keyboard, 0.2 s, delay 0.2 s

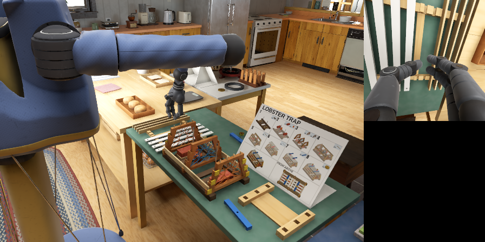R -37 693 1441, -14 98 15, -60 -20 77, 9, tips 0 -17 176, 15 15 178, -15 15 178. Camera 1575, 1 45 89, 100 -1 0

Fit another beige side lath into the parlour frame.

> a2 f10 w17
